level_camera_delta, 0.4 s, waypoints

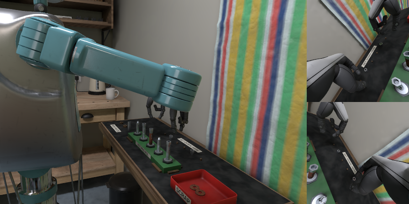R 110 294 874, 0 100 -1, 67 1 74, 13, tips 15 26 124, 15 67 126, 7 42 72. L 23 294 1056, 0 100 0, -100 0 -8, 14, tips 15 -26 125, 15 -67 126, 6 -43 73. Base. Camera 422, 1 21 98, 100 -4 0

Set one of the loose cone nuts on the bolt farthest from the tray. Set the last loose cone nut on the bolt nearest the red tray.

R567555522500501500501t500499500i500499500m499501502 L575555504500505500499t500500500i500500500m500500502 B500500500
